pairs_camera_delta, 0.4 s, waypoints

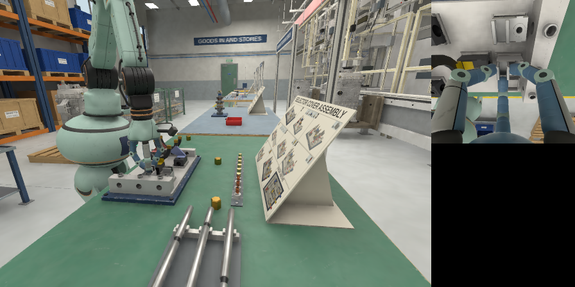R -209 69 626, 0 95 32, -64 25 -73, 17, tips 0 -18 146, 16 9 146, -11 6 144. Base. Camera 1120, -2 -96 -29

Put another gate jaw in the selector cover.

position x=+0 y=+0 z=+0 rotation rx=-0.1 ry=+0.1 rz=+0.1 grip=+8 thumb thumb_x=+0 thumb_y=-5 thumb_z=+0 index index_x=+4 index_y=+3 index_z=+0 middle middle_x=-4 middle_y=+2 middle_z=+0 | base forward=+0 left=+0 turn_left=+0.0
